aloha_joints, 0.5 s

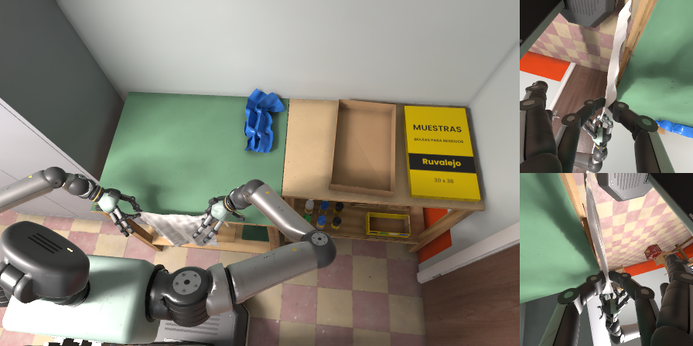R joints 63 65 -87 115 -49 20 -38, 390 -139 893, -15 71 -69, -98 0 21, 0, tips 0 -5 146, 23 88 140, 0 9 148, -23 88 140. L joints 61 64 -85 115 -49 19 -38, 389 130 890, -15 -71 -69, 98 0 -21, 0, tips 0 9 146, 23 -88 140, 0 -7 149, -23 -88 140. Torso joints 761. Base. Camera 1 -467 2150, 42 10 -90, 10 -99 -6
[1.071, 1.122, -1.483, 2.011, -0.857, 0.324, -0.655, 0.00, 0.000, 0.009, 0.146, 0.023, -0.088, 0.140, 0.000, -0.007, 0.149, -0.023, -0.088, 0.140, 1.100, 1.142, -1.510, 2.010, -0.851, 0.343, -0.661, 0.00, 0.000, -0.005, 0.146, 0.023, 0.088, 0.140, 0.000, 0.009, 0.148, -0.023, 0.088, 0.140, 0.761, 0.000, 0.000, 0.000]

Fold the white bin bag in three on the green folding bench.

[1.099, 0.984, -1.490, 1.770, -0.902, 0.391, -0.727, 0.00, 0.000, 0.002, 0.144, 0.023, -0.088, 0.140, 0.000, 0.005, 0.144, -0.023, -0.088, 0.140, 1.162, 1.005, -1.568, 1.779, -0.866, 0.415, -0.712, 0.00, 0.000, 0.001, 0.143, 0.023, 0.088, 0.140, 0.000, -0.001, 0.144, -0.023, 0.088, 0.140, 0.758, 0.000, 0.000, 0.000]
